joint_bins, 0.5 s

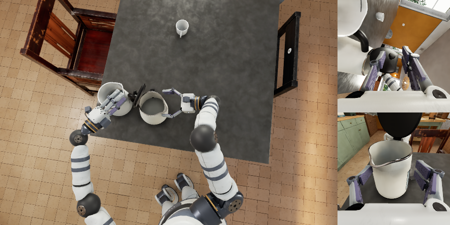R joints 145 4 -39 105 -77 92 -146, 496 -254 931, 61 73 -33, 77 -64 0, 102. L joints 101 10 112 45 141 48 38, 605 -102 1041, 21 -97 -12, 30 -5 95, 42. Torso joints 409. Camera 310 -145 1878, 14 -10 -98, -59 -81 0

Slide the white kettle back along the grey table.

144 123 116 142 119 131 133 181 128 128 128 128 128 128 128 89 128
